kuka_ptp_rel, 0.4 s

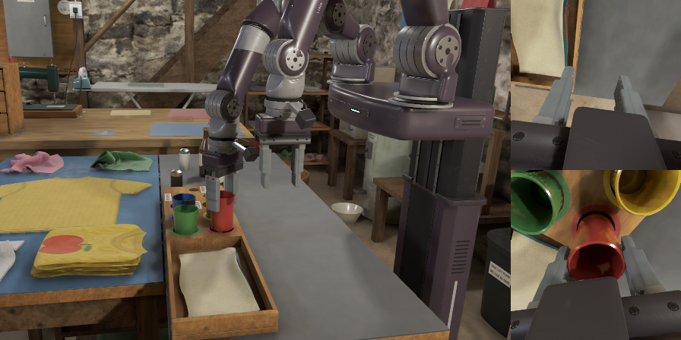R joints -33 63 11 75 0 31 77, 459 69 107, 0 0 -100, -70 -71 0, 58. L joints 14 16 37 104 0 23 -104, 378 270 221, -1 0 -100, -100 1 1, 49. Torso joints 840. Base. Camera 606 1093 486, -20 -94 -28, -98 20 3

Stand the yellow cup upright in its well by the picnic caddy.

R: PTP_REL {A1 0.07, A2 0.16, A3 0.10, A4 -0.03, A5 0.00, A6 -0.22, A7 -0.07}
R: GRIP(54.8)
L: PTP_REL {A1 -0.07, A2 -0.03, A3 0.04, A4 0.05, A5 0.01, A6 -0.06, A7 0.07}
